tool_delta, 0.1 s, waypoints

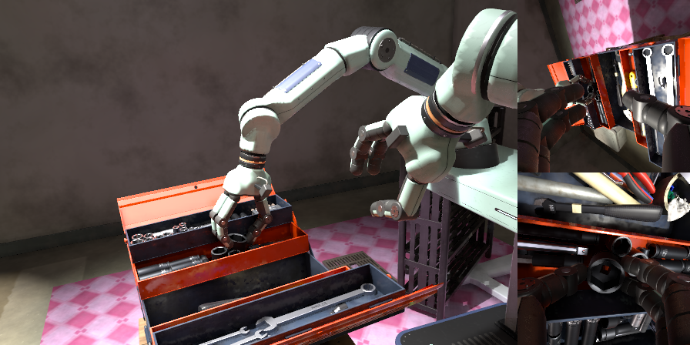R -87 458 906, -26 96 -9, -84 -27 -47, 39, tips 0 -31 176, 15 30 178, -15 31 178. L 159 240 616, -29 70 65, 10 70 -71, 48, tips 0 36 177, 15 -35 178, -15 -35 178. Camera 618, -3 31 95, 100 8 0

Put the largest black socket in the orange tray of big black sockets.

R500500499500500500488t500499500i500501500m500501500 L500500500499500499499t500500500i500501500m500501500
